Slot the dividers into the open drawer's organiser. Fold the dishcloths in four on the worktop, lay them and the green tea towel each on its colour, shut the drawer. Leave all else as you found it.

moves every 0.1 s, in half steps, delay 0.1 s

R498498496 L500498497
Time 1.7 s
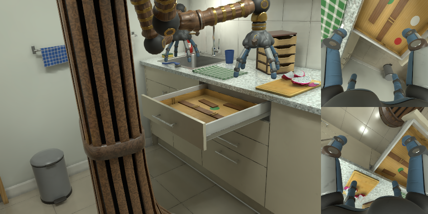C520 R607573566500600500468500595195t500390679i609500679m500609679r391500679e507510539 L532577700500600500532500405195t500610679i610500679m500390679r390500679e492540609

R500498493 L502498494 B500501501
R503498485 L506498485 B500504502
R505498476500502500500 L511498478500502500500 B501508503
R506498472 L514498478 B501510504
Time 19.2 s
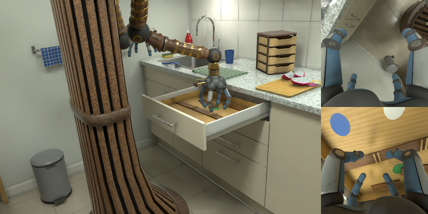C520 R568634624500600500550500586091t500445679i555500679m500555679r445500679e474523604 L465577776500600500552500414195t500610679i610500679m500390679r390500679e442541680

R476482532500528500500e490464537
R477484535500528500500
R476488537500528500500
R473490540500528500500
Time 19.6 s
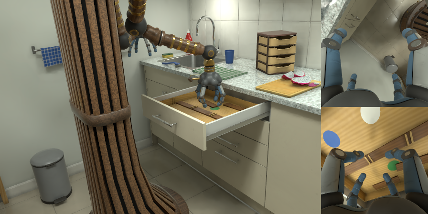C520 R563631632500600500568499573091t500445679i555500679m500555679r445500679e471516612 L465577776500600500552500414195t500610679i610500679m500390679r390500679e442541680

R470492540500528500500
R472494539500526500500
R475496534500522500500
R482496524500514500500
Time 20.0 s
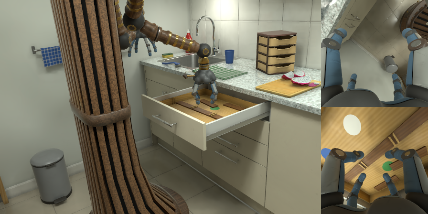C520 R557629641500600500582500558091t500445679i555500679m500555679r445500679e469510617 L465577776500600500552500414195t500610679i610500679m500390679r390500679e442541680

R491498513500508500500
R495500506
hold
R500498497500500500500
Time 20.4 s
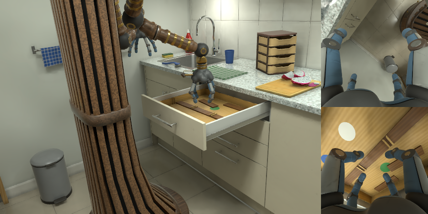C520 R556629644500600500585500553091t500445679i555500679m500555679r445500679e468508618 L465577776500600500552500414195t500610679i610500679m500390679r390500679e442541680

hold
hold
Rt500492502i512500502m500508502r488500502
Rt500474505i538500503m500525504r462500503
Rt500458503i573500489m500542502r427500489
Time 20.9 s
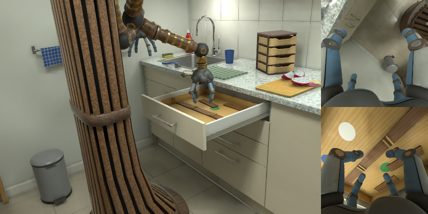C520 R556629644500600500585500553112t500434682i570500682m500565682r430500682e468508618 L465577776500600500552500414195t500610679i610500679m500390679r390500679e442541680

Rt500457498i567500483m500544498r434500483
Rt500475496i543500482m500530496r457500482
Rt500486496i522500486r481500488
Ri513500490r489500492
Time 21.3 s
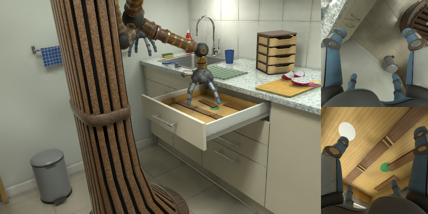C520 R556629644500600500585500553195t500393680i636500666m500607680r365500666e468508618 L465577776500600500552500414195t500610679i610500679m500390679r390500679e442541680

Rt500498499r491500493
Rt500507500m500498500
Rt500513500m500492499
Rt500512500m500489500
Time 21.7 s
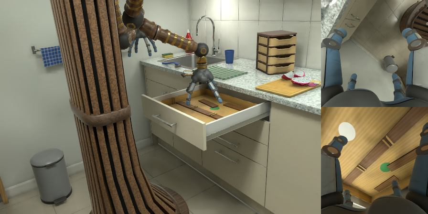C520 R556629644500600500585500553189t500397679i646500658m500606680r354500658e468508618 L465577776500600500552500414195t500610679i610500679m500390679r390500679e442541680

Rt500509499m500490499
Rt500506500m500489500
Rt500504500m500489500
Rt500505500m500489500
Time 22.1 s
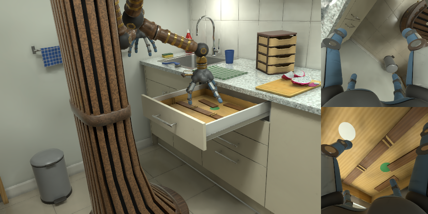C520 R556629644500600500585500553164t500407679i646500658m500591679r354500658e468508618 L465577776500600500552500414195t500610679i610500679m500390679r390500679e442541680

Rt500506500m500489500
Rt500507500m500489500
Rt500508500m500489500
Rt500508500m500489500
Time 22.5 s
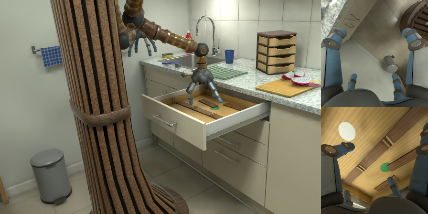C520 R556629644500600500585500553142t500416679i646500658m500577679r354500658e468508618 L465577776500600500552500414195t500610679i610500679m500390679r390500679e442541680

Rt500508500m500488500
Rt500508500m500488500
Rt500508500m500488500
Rt500508500m500488500
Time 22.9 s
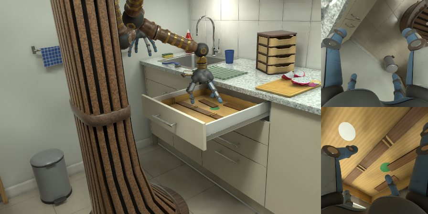C520 R556629644500600500585500553120t500425679i646500658m500565679r354500658e468508618 L465577776500600500552500414195t500610679i610500679m500390679r390500679e442541680

Rt500510500m500488500
Rt500512500m500487500
Rt500512500m500487496
Rt500512500m500487490
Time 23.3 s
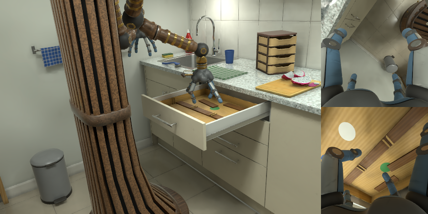C520 R556629644500600500585500553091t500439679i646500658m500550679r354500658e468508618 L465577776500600500552500414195t500610679i610500679m500390679r390500679e442541680

Rt500512500m500490490
Rt500513496
Rt500513491m500499498
Rt500504499i499500500m500496498
